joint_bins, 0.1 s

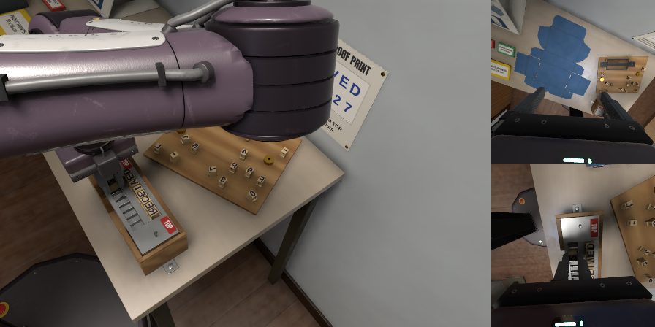R joints 90 37 -115 133 -71 -17 105, 280 -123 102, 0 0 -100, 98 -20 0, 15. L joints 134 13 -133 72 -77 49 143, 571 153 396, 0 0 -100, 9 -100 0, 110. Torso joints 789. Base. Camera 145 -501 635, 51 34 -79, 64 -76 8

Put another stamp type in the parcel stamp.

126 128 127 126 129 126 127 0 128 128 128 128 128 128 128 255 128 128 128 128
